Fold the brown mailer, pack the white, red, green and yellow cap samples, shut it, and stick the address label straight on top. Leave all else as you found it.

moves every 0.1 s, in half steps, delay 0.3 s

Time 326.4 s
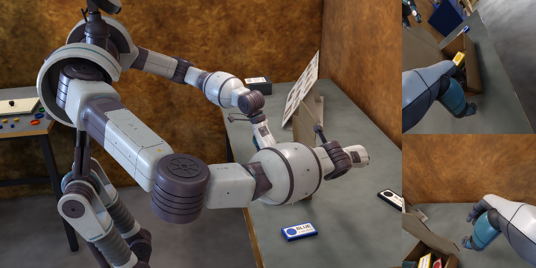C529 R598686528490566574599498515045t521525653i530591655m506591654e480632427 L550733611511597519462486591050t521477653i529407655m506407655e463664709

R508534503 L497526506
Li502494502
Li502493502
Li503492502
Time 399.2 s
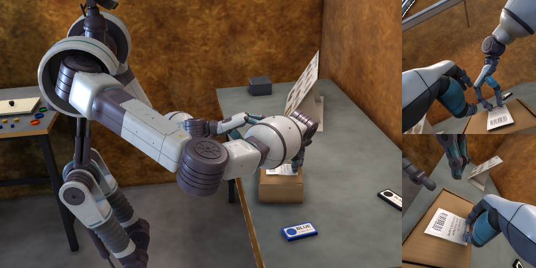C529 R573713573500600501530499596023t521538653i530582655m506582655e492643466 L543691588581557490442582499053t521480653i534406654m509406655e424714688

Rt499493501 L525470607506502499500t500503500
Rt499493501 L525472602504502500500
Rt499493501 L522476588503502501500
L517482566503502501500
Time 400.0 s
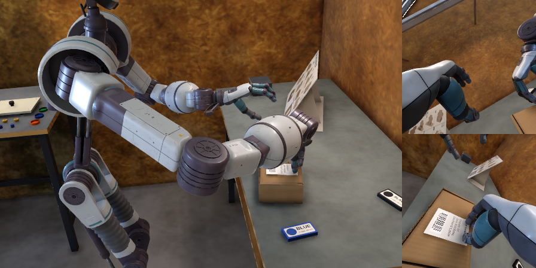C529 R573713573500600501530499595026t521535653i530581655m506581655e492643466 L551679628581557490443582505080t521493653i534392654m509392655e422691725

hold
hold
Rm500504501
L506504499
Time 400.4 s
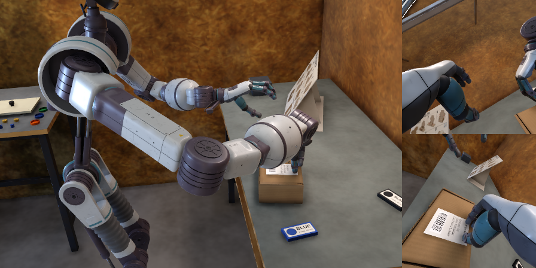C529 R573713573500600501530499595026t521535654i530582655m506582655e492642466 L552678630581557490443582506080t521493653i534392654m509392655e421689727

L508506498
Rt499494500i500502500
hold
hold
Rm499502501
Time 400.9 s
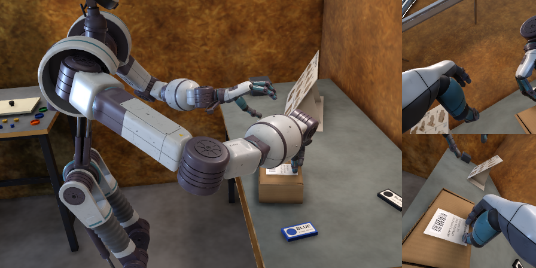C529 R573713574500600501530499595027t521535654i529582655m506583655e492642466 L552679630581557491443582506080t521493653i534392654m509392655e422689726

Rt500501500i500499500m499500500
R500508496t500507499i500495499m500498499
R497488495t501512497i500492498m500496498
R481480499498502501500t501512497m501496499
R461478503500504500500t500495501i500503501m500501501
R440496507500506500500e481488472
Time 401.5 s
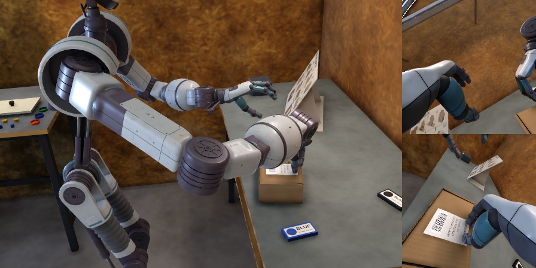C529 R573713573500600501530499595027t521535653i529582654m505582654e492643466 L552679630581557491443582506080t521493653i534392654m509392655e422689726

R439504505500506500500
R455510505500506500500
R477520503 L502504499
R491528500
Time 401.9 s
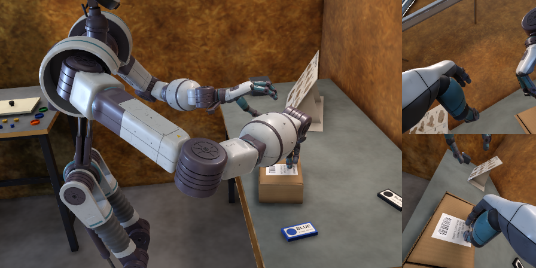C529 R566710574500600500532500595021t522538652i529579654m506581654e489641462 L553679630581557491443582506080t521493653i534392654m509392655e422689726

R497528499
R496508502
R494486501i500501500
R481478503i501502500
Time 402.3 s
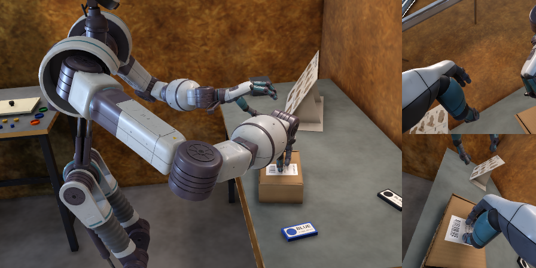C529 R560713574500600500535500594026t521535653i529580655m506581654e487641459 L553679630581557491443582506080t521493653i534392654m509392655e422690726

R466480504i500501500
R454498506
R457508505e489496488
R472512503
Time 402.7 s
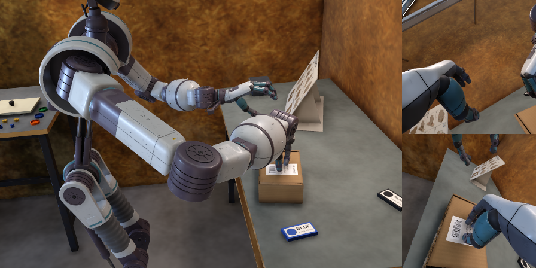C529 R559711575500600500535500594026t521534653i530581654m506581654e486641459 L553679630581557491443582506080t521493653i534392654m509392655e422690726

R488518502
R494526501
R500524500t500499500i500501500m500501500
R500504500t500497500i500503500m500503500
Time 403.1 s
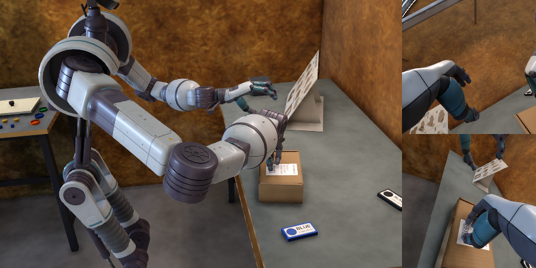C529 R551711576501600500535500594027t521534653i529582655m506581654e484640456 L552679630582557491443582506080t521493653i534392654m509392655e422689726

R499480498t500499500i500502500m500502500
R501458493t500496500i500505500m500506500
R504442482t500494500i500506500m500507500
R504440457t500491500i500509500m500509500
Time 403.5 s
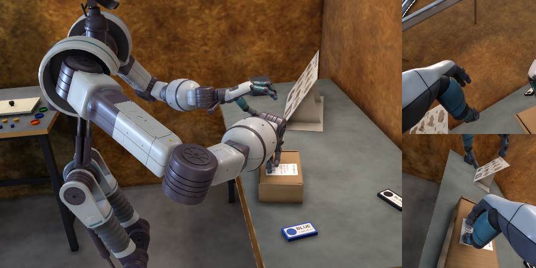C529 R551714576500600500535500594028t521534653i530582654m506581654e484641456 L552679630581557491443582506080t521493653i534392654m509392655e422689726

R506440429t500489500i500510500m500510500
R507440410t500489500i500511500m500510500e457456448
R509440401t500488500i500511500m500511500
R509438402t500488500i500511500m500511500
